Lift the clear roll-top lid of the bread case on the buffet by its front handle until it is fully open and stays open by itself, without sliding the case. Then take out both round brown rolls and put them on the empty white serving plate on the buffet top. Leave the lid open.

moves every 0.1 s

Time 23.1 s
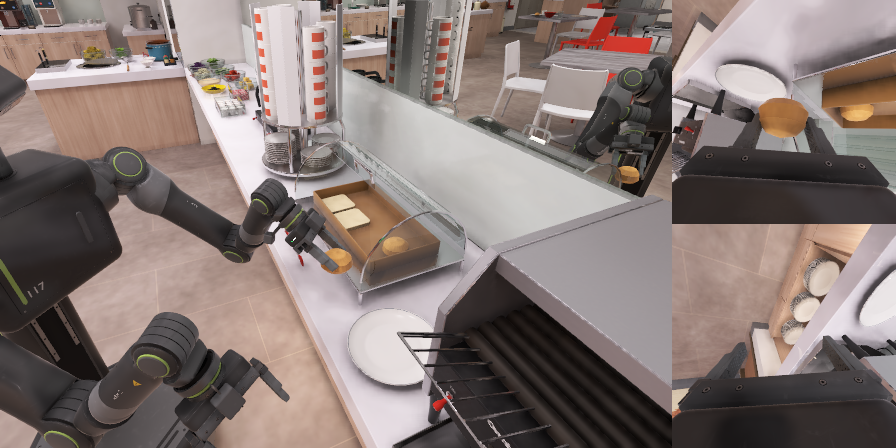C534 R469652328548587492560473575110e391656338 L502642419572565475528506596059e429662464

L516507454500501500500
L523510458
L529512462
L535513468
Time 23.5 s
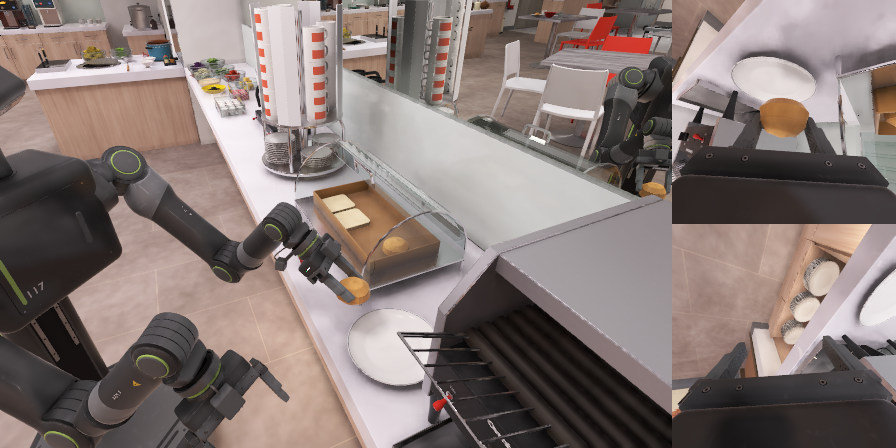C534 R469652328549587492560473575110e391656338 L512646399571566474529506595059e429660444

L539514473500499501500
L540517477
L541519480
L538521484
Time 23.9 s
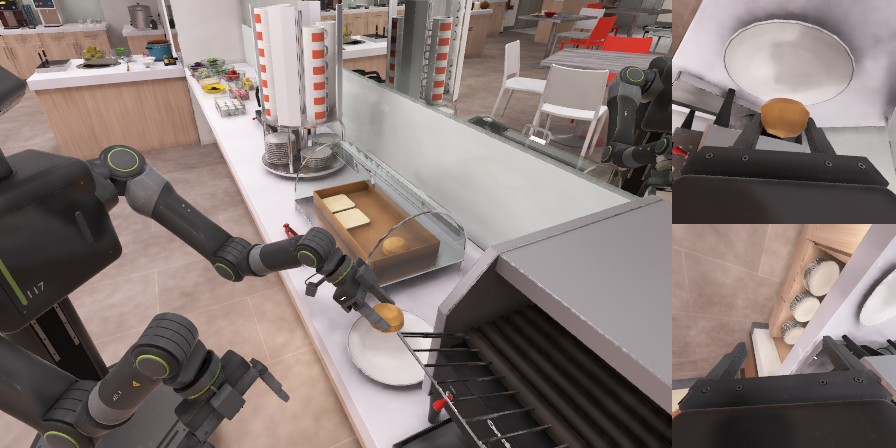C534 R469652328549587492560473575110e391656338 L530655387570567475529506596059e436649436

L534522488499500500500
L527523492
L520522495
L513519498
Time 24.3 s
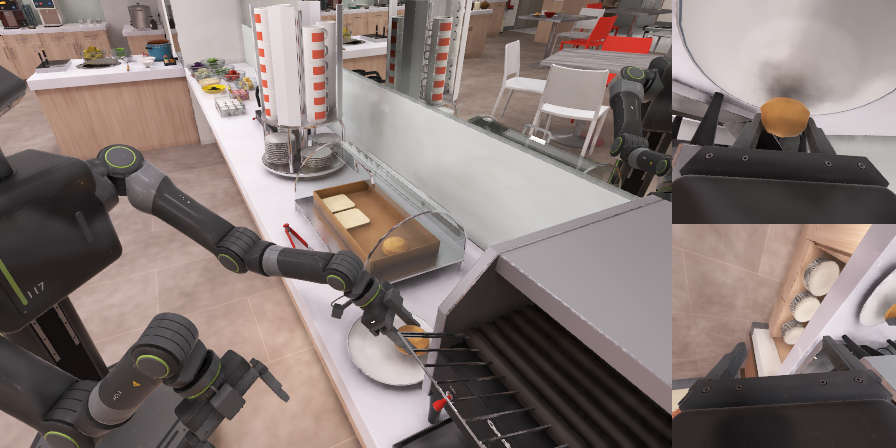C534 R469652328549587493560473575110e391656338 L543665381570567475529506595059e441638431

L507514501
L503509502
L500504502
L498502502
